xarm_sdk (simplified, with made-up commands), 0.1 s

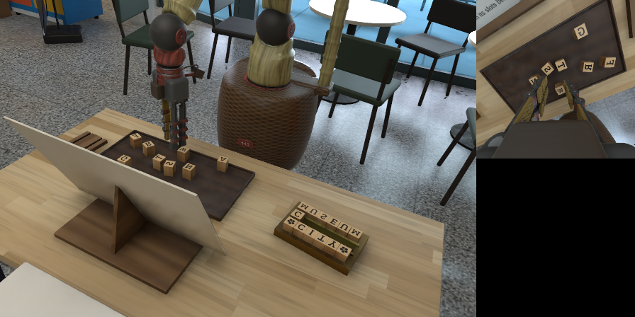R 545 -77 105, 0 1 -100, -43 -90 -1, 37. Base. Camera 1265 405 668, -75 -30 -59, -42 90 7
arm.set_servo_cartesian([544.8, -77.1, 105.0, -179.1, 0.2, -25.2])
arm.set_gripper_position(240)
base.move(0.0, 0.0, 0.0)

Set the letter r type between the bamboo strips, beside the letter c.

arm.set_servo_cartesian([536.8, -134.6, 95.4, -180.1, -0.1, -27.2])
